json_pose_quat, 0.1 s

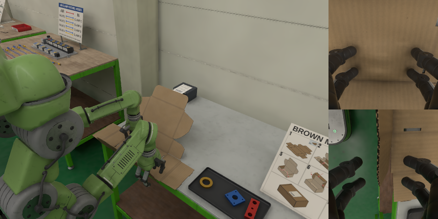R 412 -172 844, 14 5 -99, 99 3 14, 59, tips 19 -38 146, 18 38 147, -18 37 146, -18 -37 147. L 533 50 818, 3 -1 -100, -3 100 -1, 79, tips 18 48 147, 18 -47 147, -18 -48 147, -18 47 147. Base. Camera -73 -671 1614, 63 56 -54, 67 -75 0
{"right": {"position": [0.412, -0.172, 0.844], "rotation": [0.032, 0.691, 0.719, 0.067], "gripper": 0.059, "thumb": [0.019, -0.038, 0.146], "index": [0.018, 0.038, 0.147], "middle": [-0.018, 0.037, 0.146], "ring": [-0.018, -0.037, 0.147]}, "left": {"position": [0.533, 0.050, 0.818], "rotation": [0.016, -0.015, 1.000, -0.005], "gripper": 0.079, "thumb": [0.018, 0.048, 0.147], "index": [0.018, -0.047, 0.147], "middle": [-0.018, -0.048, 0.147], "ring": [-0.018, 0.047, 0.147]}, "base": [0.000, 0.000, 0.000]}

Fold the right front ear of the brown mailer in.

{"right": {"position": [0.414, -0.187, 0.841], "rotation": [0.047, 0.693, 0.717, 0.051], "gripper": 0.060, "thumb": [0.019, -0.037, 0.146], "ring": [-0.018, -0.038, 0.147]}, "left": {"position": [0.529, 0.051, 0.799], "rotation": [0.018, -0.018, 1.000, -0.001], "gripper": 0.081, "thumb": [0.018, 0.047, 0.148], "index": [0.018, -0.049, 0.149], "ring": [-0.018, 0.048, 0.147]}}
